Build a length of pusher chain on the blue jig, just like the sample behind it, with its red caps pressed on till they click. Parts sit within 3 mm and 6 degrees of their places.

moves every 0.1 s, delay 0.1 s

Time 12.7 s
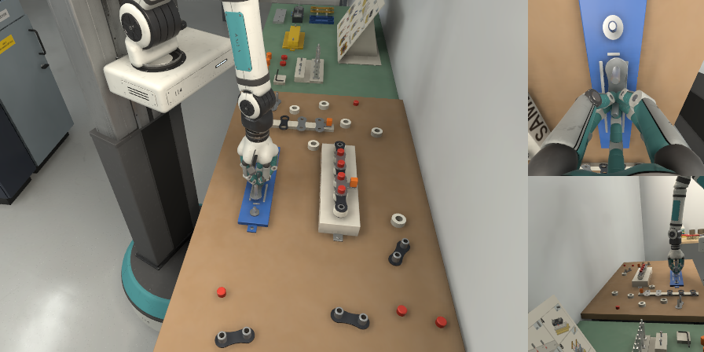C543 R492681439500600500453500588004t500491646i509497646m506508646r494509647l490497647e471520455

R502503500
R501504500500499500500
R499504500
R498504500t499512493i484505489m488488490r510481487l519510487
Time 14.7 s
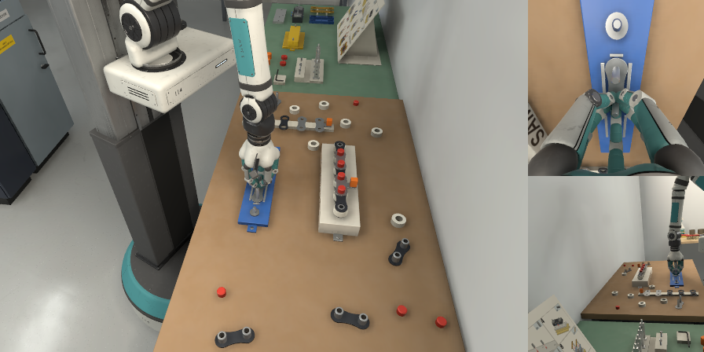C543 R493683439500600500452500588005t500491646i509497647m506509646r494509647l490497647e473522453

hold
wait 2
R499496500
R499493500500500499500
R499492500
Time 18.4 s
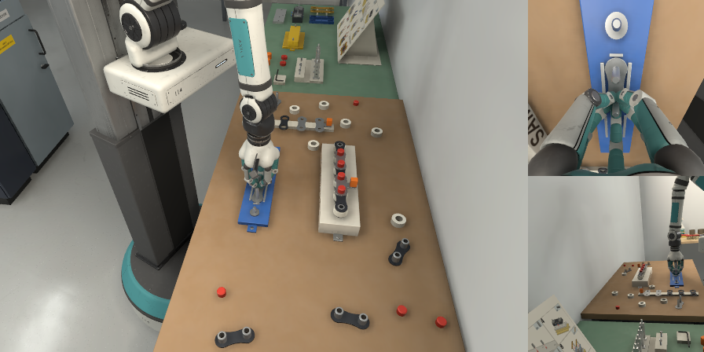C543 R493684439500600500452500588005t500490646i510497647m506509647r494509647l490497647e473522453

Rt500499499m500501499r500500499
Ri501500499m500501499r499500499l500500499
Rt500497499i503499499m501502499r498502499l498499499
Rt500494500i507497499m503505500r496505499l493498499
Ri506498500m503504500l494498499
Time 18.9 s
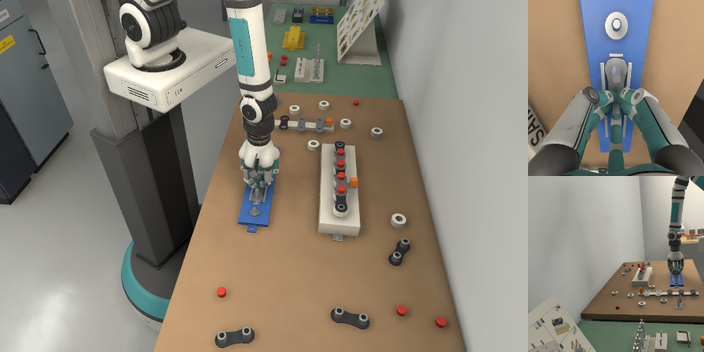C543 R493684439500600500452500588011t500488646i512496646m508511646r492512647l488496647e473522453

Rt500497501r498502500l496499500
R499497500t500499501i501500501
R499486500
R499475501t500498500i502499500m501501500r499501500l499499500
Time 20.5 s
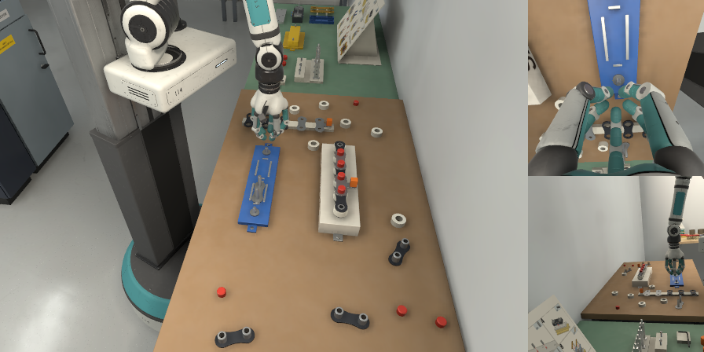C543 R500671482500600499460501591023t500480647i519494646m511516646r488516646l481494646e469511484

R503501552501503499500
R506501552501503499500
R507501552502503500500
R507501552502503500500
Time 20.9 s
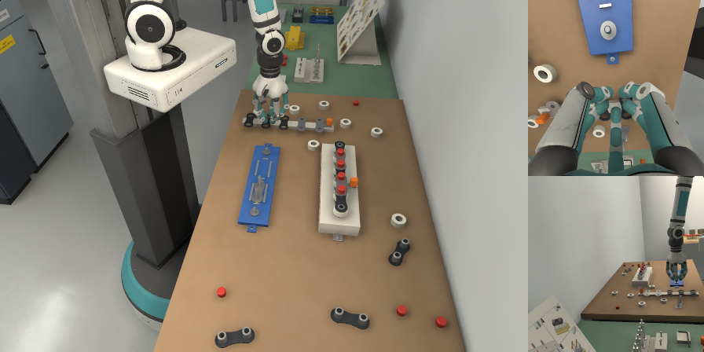C543 R502672504500600498464502593023t500480647i519494646m511516646r488516646l481494646e470512498

R507501552501503500500
R508500552501503500500
R508500551501503500500
R508501551501503500500
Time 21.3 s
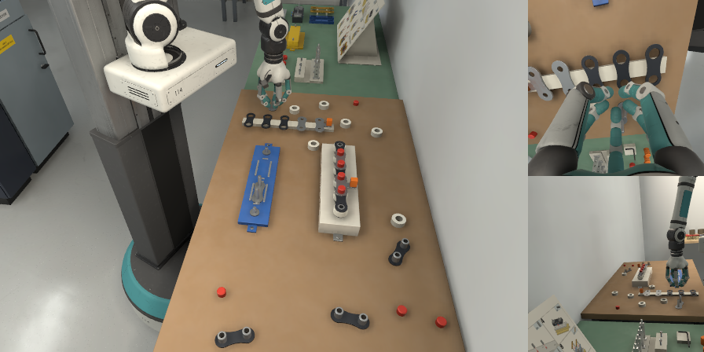C543 R505672530500600499468501595023t500480647i519494646m511516646r488516646l481494646e470516513

R507501547501502500500
R505501542501502500500
R504500532501502500500
R503500521
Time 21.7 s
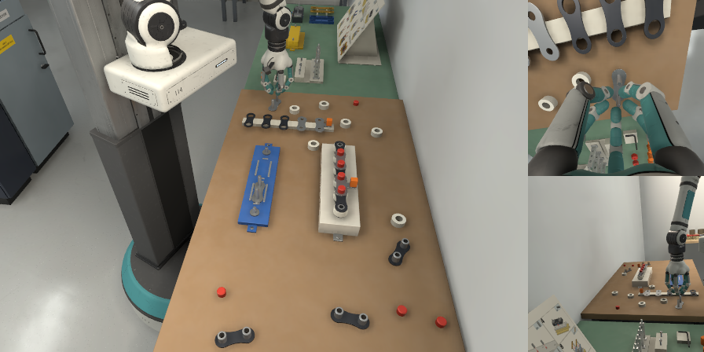C543 R508673548500600499471501596023t500480647i519494646m511516646r488516646l481494646e470519520

R502499510501501500500
hold
hold
hold
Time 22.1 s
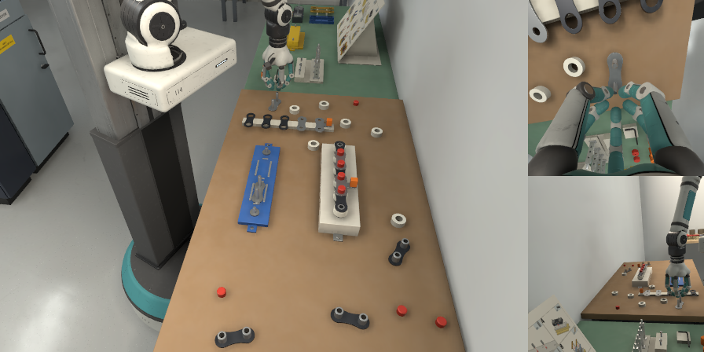C543 R509673554500600499473501596023t500480647i519494646m511516646r488516646l481494646e470521523

hold
R499509499
R500518499
R500524499
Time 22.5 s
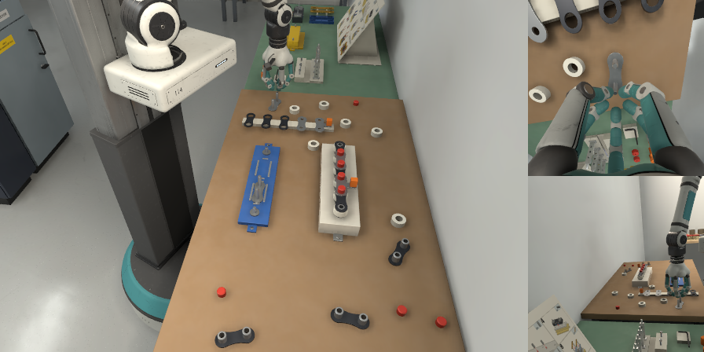C543 R509675554500600500473500596023t500480647i519494646m511516646r488516646l481494646e471522524

R500525499
R499520499
R499513499
R499506499
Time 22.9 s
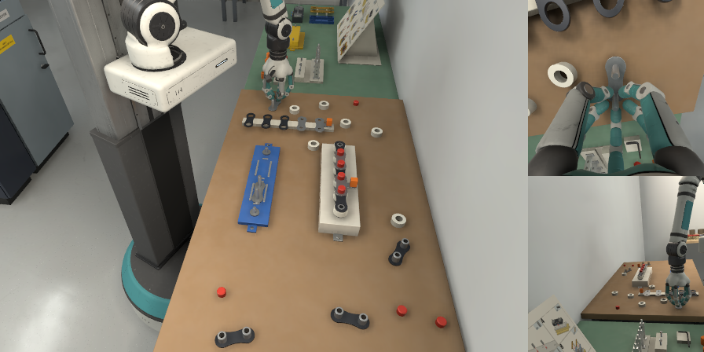C543 R509685554500600499473500596023t500480647i519494646m511516646r488516646l481494646e477529528

hold
hold
Rt500504500i497501500m498498500r502498500l503501500
Rt500505500i496502500m498496500r503496500l504502500
Rt500505500i495502500m498496500l504502500
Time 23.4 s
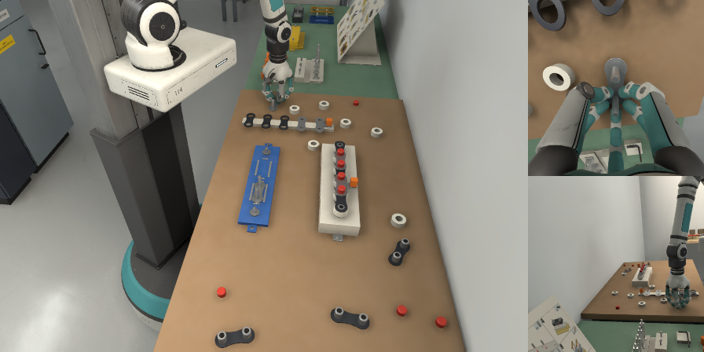C543 R509687554500600500473500596021t500482647i518494647m511515646r489515646l483494647e478530529

Rt500505500i495502500m497496500r503496500l505502500
Rt500505500i495501500m497496500r503496500l505501500
Rt500505500i495501500m497496500r503496500l505501500
Rt500505500i495502500m497496500r503496500l505502500
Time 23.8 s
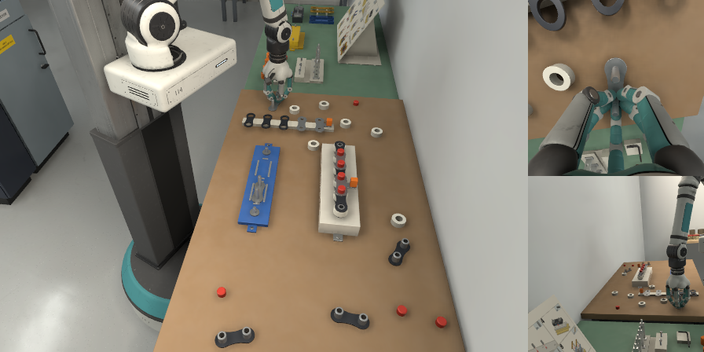C543 R509687554500600500473500596010t500488647i513496647m508511647r492511647l487496647e478530529

Rt500501499i494502499m497495499r500499499l501500499
Ri492502501m499499499
Rt500504498i492503500m498497498r502497498l504501498
Rt500509496i492503493m494492494r507491494l512504494
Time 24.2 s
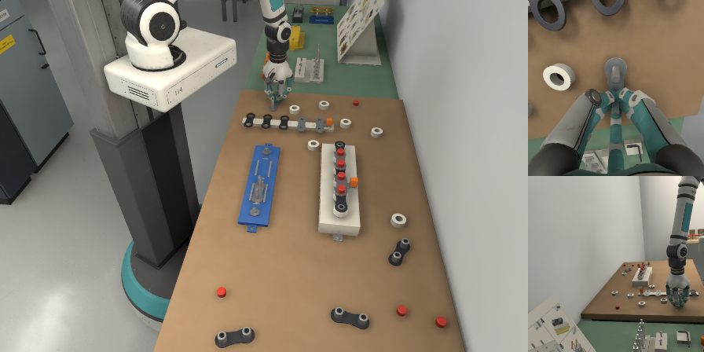C543 R509686554500600500473500596008t500488647i509497649m506509648r492511647l488496647e478530529

Rt500514493i485505487m490486490r511485490l518506490
Rt500516491i481505483m488483487r513482487l521507487
Ri481505486
Rr511483488
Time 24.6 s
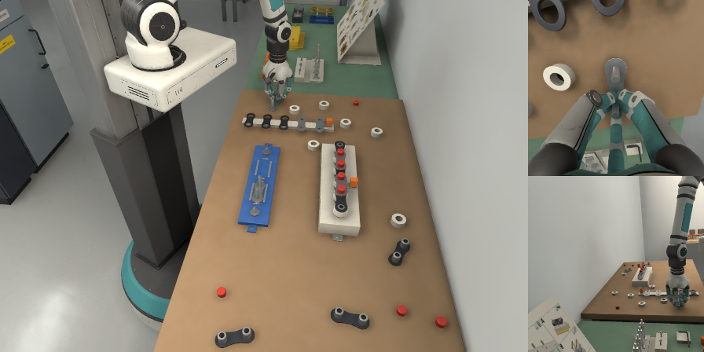C543 R509686554500600500473500596004t500491647i508498647m506508647r494510647l490496647e478530529

Ri482505488
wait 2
R499489495501499500500
R498478487
R495477471500498500500i483505489
R492483457500497500500
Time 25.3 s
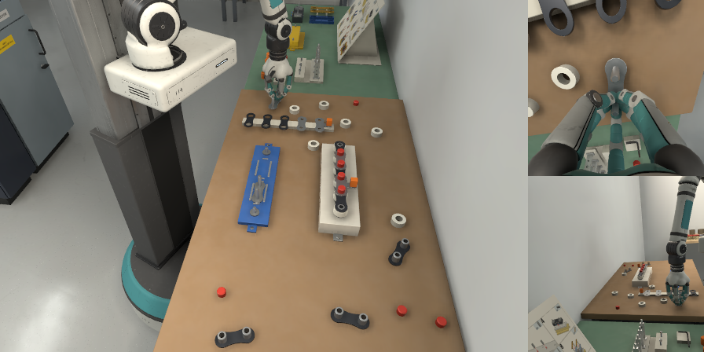C543 R509682551500600500472500596004t500491647i508497647m506508647r494510647l490496647e476526525

R492489449500497500500
R492493447500497500500
R491495447499496500500
R491495447499496500500i484504489r511482487
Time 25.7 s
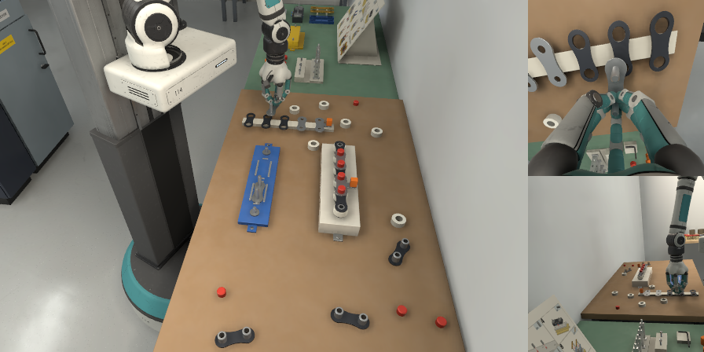C543 R505677528500600501467499594004t500491647i509497647m506508647r494510647l490496647e474518510

R491495446499496500500
R491495446499496500500
R492495446499496500500t501515490i485504490l520507486
R493496446499496500500
